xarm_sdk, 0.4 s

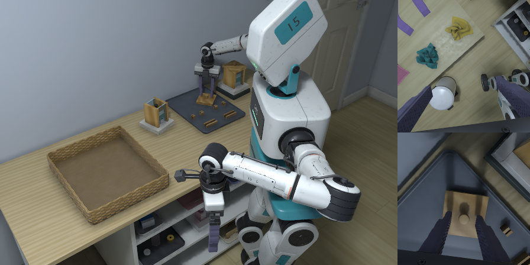R 242 -715 48, 0 0 -100, -94 33 0, 48. L 345 397 292, 0 0 -100, 0 -100 0, 128. Base. Camera 452 1139 1196, -7 -79 -60, -100 8 2
right.set_servo_cartesian([241.8, -714.9, 48.1, -179.9, 0.3, -109.4])
right.set_gripper_position(318)
left.set_servo_cartesian([344.6, 396.9, 291.9, -180.0, 0.0, 0.0])
left.set_gripper_position(850)
base.move(0.0, 0.0, 0.0)

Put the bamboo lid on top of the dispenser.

right.set_servo_cartesian([241.7, -714.8, 37.9, -179.9, 0.3, -109.4])
base.move(-0.1, 0.0, 0.0)
